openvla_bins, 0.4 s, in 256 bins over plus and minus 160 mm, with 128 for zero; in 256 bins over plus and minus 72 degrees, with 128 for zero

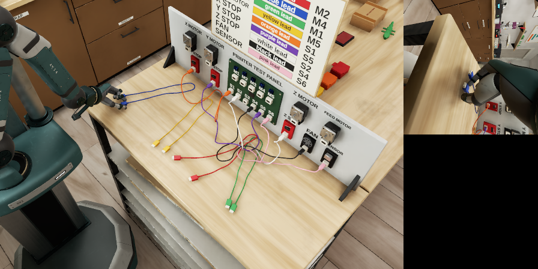R -297 -120 1366, 67 39 63, -11 -78 61, 13, tips 14 28 124, 15 67 126, 7 44 74. Base. Camera 1009, -1 -62 -78

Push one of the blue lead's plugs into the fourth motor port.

128 128 128 128 128 128 0 128 132 128 128 123 128 128 128 128 128 128 128
